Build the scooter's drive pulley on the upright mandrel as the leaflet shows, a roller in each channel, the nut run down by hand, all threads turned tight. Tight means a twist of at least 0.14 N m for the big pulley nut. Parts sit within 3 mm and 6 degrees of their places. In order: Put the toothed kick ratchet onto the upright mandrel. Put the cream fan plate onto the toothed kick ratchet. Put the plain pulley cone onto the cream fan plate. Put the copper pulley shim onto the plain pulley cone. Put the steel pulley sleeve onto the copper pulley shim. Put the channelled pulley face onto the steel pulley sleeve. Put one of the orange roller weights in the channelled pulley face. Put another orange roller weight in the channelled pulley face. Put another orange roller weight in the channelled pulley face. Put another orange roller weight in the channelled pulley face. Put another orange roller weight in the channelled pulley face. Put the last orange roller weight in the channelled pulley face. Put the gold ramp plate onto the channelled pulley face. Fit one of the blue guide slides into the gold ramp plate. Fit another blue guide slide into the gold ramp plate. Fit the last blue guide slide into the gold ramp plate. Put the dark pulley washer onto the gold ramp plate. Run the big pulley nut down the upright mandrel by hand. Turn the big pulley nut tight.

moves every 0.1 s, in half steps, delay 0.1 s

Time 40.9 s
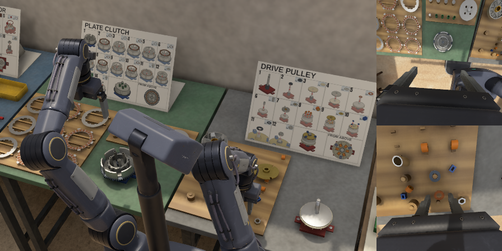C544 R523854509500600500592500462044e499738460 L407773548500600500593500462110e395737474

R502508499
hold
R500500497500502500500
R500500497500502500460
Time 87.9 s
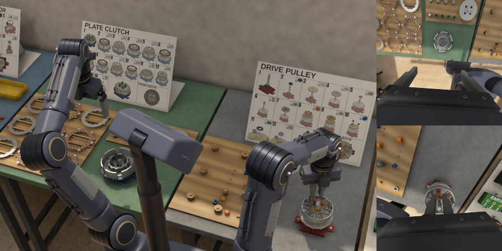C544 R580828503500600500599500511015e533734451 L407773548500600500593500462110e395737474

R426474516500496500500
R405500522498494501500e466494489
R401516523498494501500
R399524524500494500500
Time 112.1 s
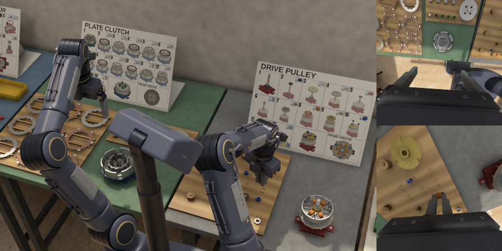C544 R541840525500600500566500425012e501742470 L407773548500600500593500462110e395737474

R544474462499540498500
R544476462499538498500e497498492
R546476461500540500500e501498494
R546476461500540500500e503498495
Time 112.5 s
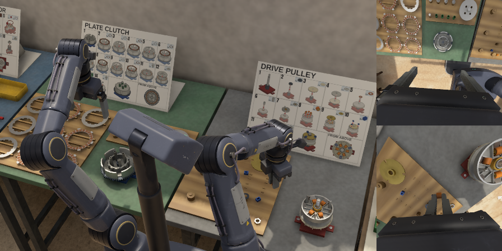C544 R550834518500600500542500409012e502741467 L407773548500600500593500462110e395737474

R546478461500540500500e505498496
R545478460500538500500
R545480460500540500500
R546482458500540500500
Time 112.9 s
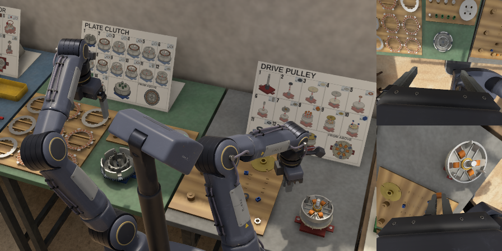C544 R560830510500600500513500401012e503740466 L407773548500600500593500462110e395737474

R547484460499540498500
R544486462500540500500
R538492467500540500500
R529500475500538500500
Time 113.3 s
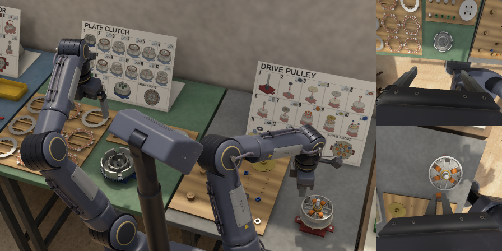C544 R569826502500600500483500401012e505740467 L407773548500600500593500462110e395737474

R518504484500536500500
R508504491500522500500
hold
R500500497500502500500
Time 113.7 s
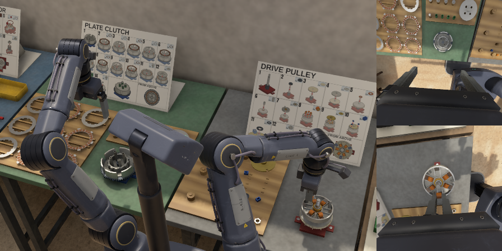C544 R574827498500600500460500408012e506741470 L407773548500600500593500462110e395737474

hold
hold
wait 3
R496502495500494500500
R494506492500488500500
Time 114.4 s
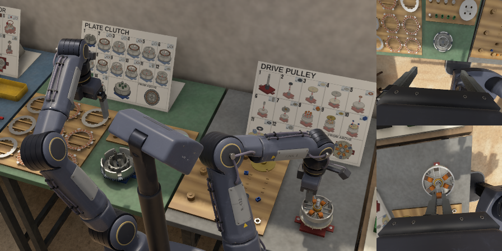C544 R574827498500600500460500408012e506741470 L407773548500600500593500462110e395737474

R497518492e501502504
R500530497
R501530502
R501522502
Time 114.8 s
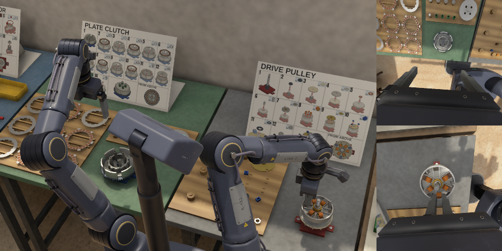C544 R573832498500600500464500407012e506742471 L407773548500600500593500462110e395737474

R502516499
R502514499
R500512497
R499510496
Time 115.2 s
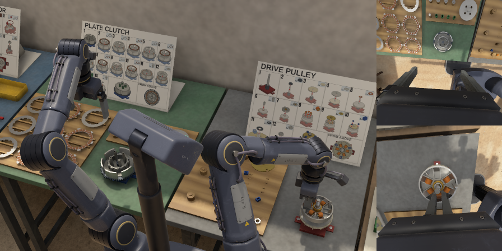C544 R573835498500600500464500407012e507742473 L407773548500600500593500462110e395737474

R499506496
hold
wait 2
R500498497500500500510
R500498497500500500503
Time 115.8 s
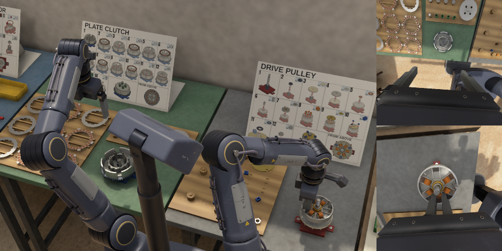C544 R573837498500600500464500407012e508743473 L407773548500600500593500462110e395737474

hold
hold
hold
hold
hold
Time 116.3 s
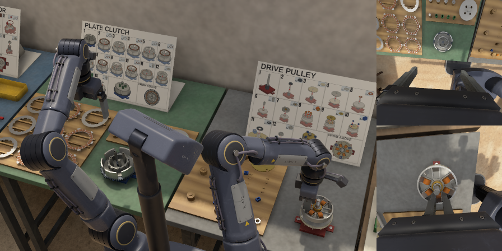C544 R573836498500600500464500407015e508743473 L407773548500600500593500462110e395737474

hold
hold
hold
R500490497
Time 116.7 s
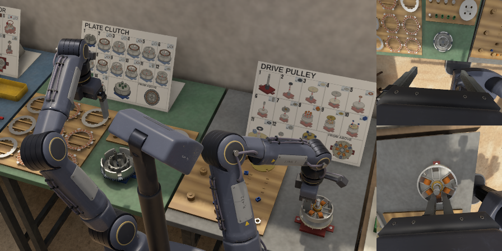C544 R573836498500600500464500407015e508743473 L407773548500600500593500462110e395737474

R500478497
R499460496
R495452497500498500500
R474460503500484500500
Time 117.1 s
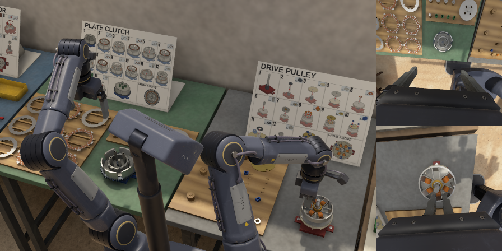C544 R573832497500600500464500407015e506742471 L407773548500600500593500462110e395737474

R451478508500470500500
R438496508500464500500
R433506509500462500500e462496469
R433512509500464500500
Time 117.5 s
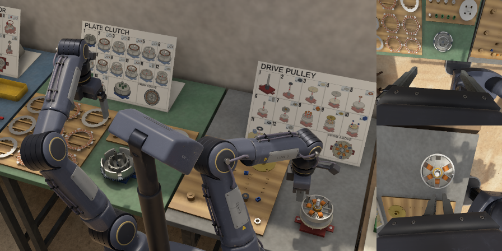C544 R564827499500600500481500402015e500739463 L407773548500600500593500462110e395737474

R433514509500464500500
R433516509501462502500
R433516509500462503500
R436518510500464500500
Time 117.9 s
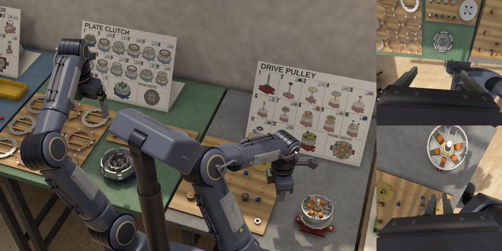C544 R550830502500600500509500400015e494739457 L407773548500600500593500462110e395737474

R436520510500464500500
R435520508500464500500
R435522508501464502500
R438524508501464502500e486502488
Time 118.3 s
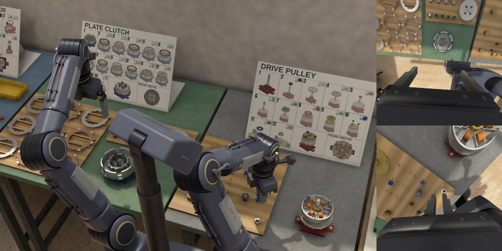C544 R536834504501600500535500406015e490739452 L407773548500600500593500462110e395737474

R438524508501462502500
R441524509500464500500
R441526509500464500500
R445528508500464500500
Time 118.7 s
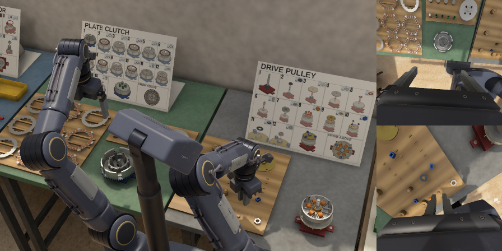C544 R522839507500600500559500419015e487739450 L407773548500600500593500462110e395737474

R451528506501462502500
R467524503500462503500
R484518502501466502500
R493510501500480500500
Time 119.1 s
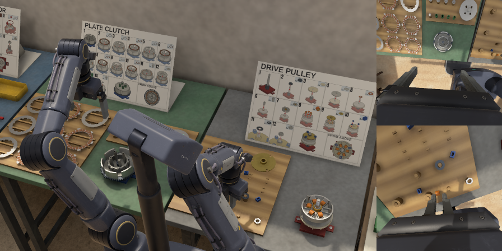C544 R512845508500600500579500438015e487740451 L407773548500600500593500462110e395737474

R498502497500494500500
hold
hold
hold
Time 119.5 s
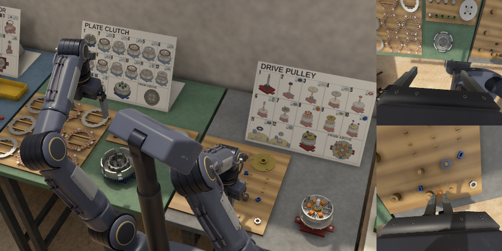C544 R511847509500600500584500446015e488739452 L407773548500600500593500462110e395737474

R502500499
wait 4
R502514496
R502528496e492510522
R503528498e492510522
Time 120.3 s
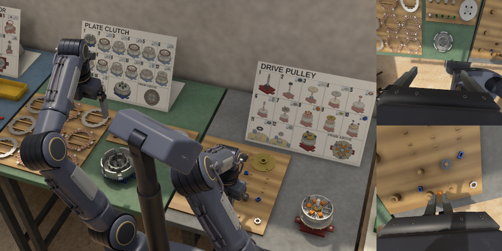C544 R511848509500600500584500446015e488740453 L407773548500600500593500462110e395737474

R502522499
R500516497
R500512497
hold
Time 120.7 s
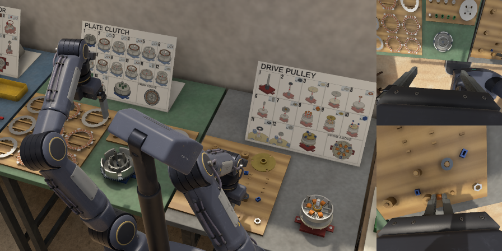C544 R511853509500600500584500446015e487741457 L407773548500600500593500462110e395737474

hold
hold
R500500497500500500485
hold
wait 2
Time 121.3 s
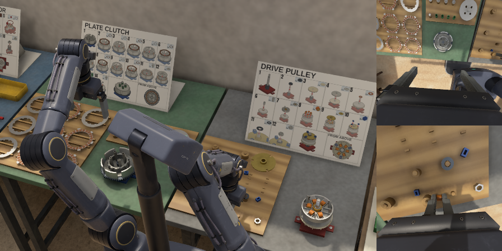C544 R511854509500600500584500446015e487742457 L407773548500600500593500462110e395737474

hold
hold
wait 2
R502484499
R506468498500504500500
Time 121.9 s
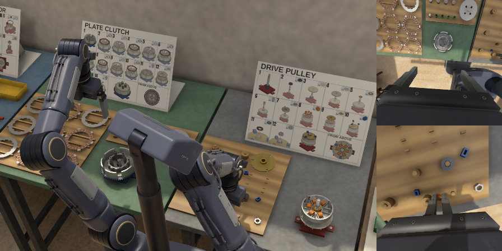C544 R511854509500600500584500446012e487742457 L407773548500600500593500462110e395737474

R518454494500516500500
R535446490500528500500
R556446487500534500500
R572450484500536500500e515490483
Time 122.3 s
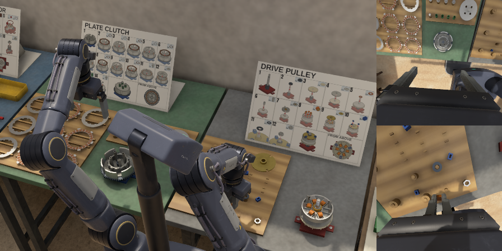C544 R516844507500600500575500434012e488739452 L407773548500600500593500462110e395737474

R580454482500538500500e514494492
R582454481500538500500
R582458481500536500500
R585460481500536500500
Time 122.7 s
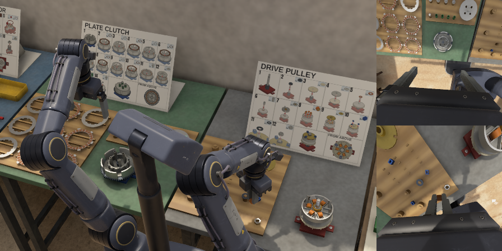C544 R533834504499600500555501416012e492737449 L407773548500600500593500462110e395737474

R586464480499536498500
R585466481499536498500
R586466480499538498500
R589470481500536500500e528500532
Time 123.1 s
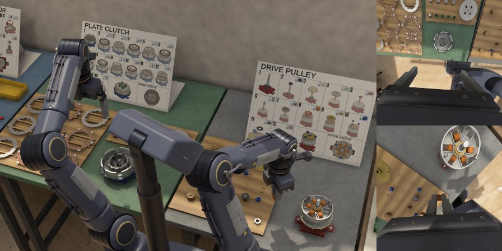C544 R551826500500600500530500405012e498736451 L407773548500600500593500462110e395737474

R589474481500536500500
R589478481500536500500
R591484479500538497500
R588492479500536497500
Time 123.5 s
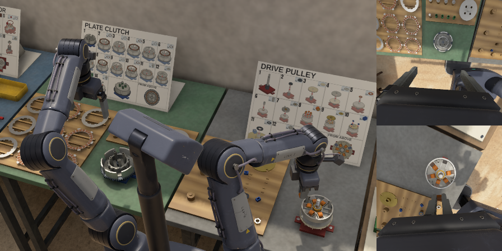C544 R570821496499600500504500400012e506736458 L407773548500600500593500462110e395737474

R580508482500536500500
R567522485500536500500
R543530489502536499500
R519528492502534499500
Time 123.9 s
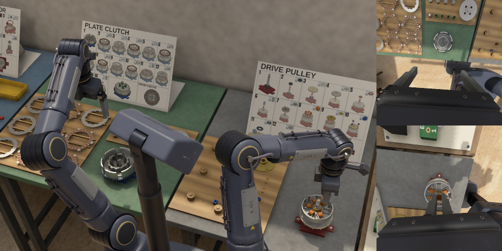C544 R586824493499600500477499403012e516738467 L407773548500600500593500462110e395737474

R505518496502522499500
hold
hold
hold
hold
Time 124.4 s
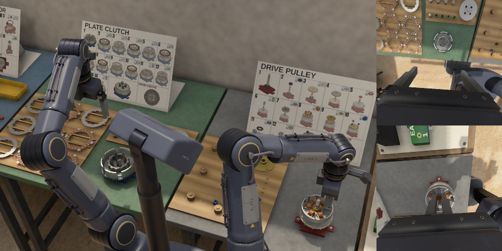C544 R587827493500600500464500407012e517740470 L407773548500600500593500462110e395737474

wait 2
R499518496
R499534496
R499534498
R501524502500498500500
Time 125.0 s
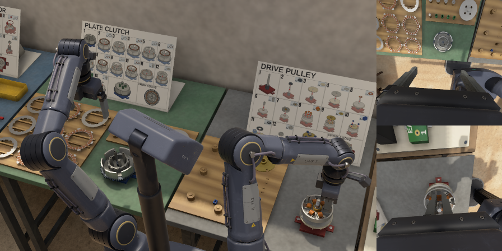C544 R587832492500600500465500406012e518741471 L407773548500600500593500462110e395737474

R500518500
R499514498500500500500
R500510497
R501510494
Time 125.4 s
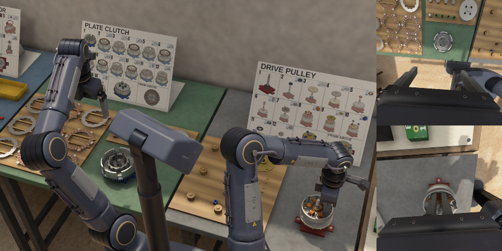C544 R587836493500600500465500406012e520742473 L407773548500600500593500462110e395737474

R499506496e499504508
hold
hold
hold
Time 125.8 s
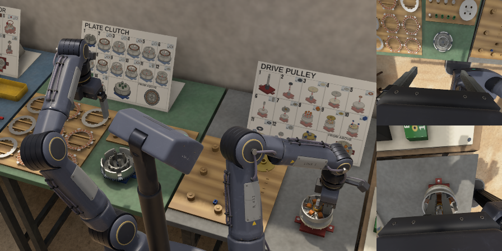C544 R587837493500600500465500406012e519742474 L407773548500600500593500462110e395736474

R500498497500500500510
R500498497500500500503
hold
hold
hold
